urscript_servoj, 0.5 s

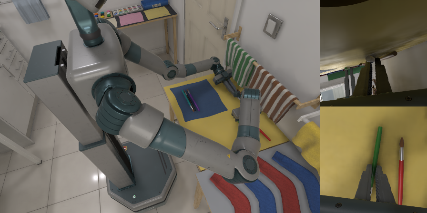R joints 54 32 -68 91 53 -88 -32, 649 -188 775, 14 -1 -99, 99 -8 14, 10. L joints 40 -1 9 44 64 -83 78, 746 30 777, 17 -92 -35, 98 14 12, 8. Torso joints 736. Base. Camera 132 -585 1641, 12 63 -77, 95 -30 -9
servoj([0.9437, 0.5509, -1.1804, 1.5966, 0.9285, -1.5326, -0.5598]) # right
rq_move(236) # right
servoj([0.6919, -0.0117, 0.1519, 0.7704, 1.1154, -1.4482, 1.3585]) # left
rq_move(238) # left
set_torso([0.736])
set_base([0.000, 0.000, 0.0000])

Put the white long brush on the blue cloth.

servoj([0.9706, 0.4885, -1.1806, 1.7127, 0.9552, -1.6631, -0.4331]) # right
rq_move(238) # right
servoj([0.6919, -0.0119, 0.1514, 0.7705, 1.1144, -1.4476, 1.3589]) # left
rq_move(243) # left
set_base([0.000, 0.000, 0.0002])
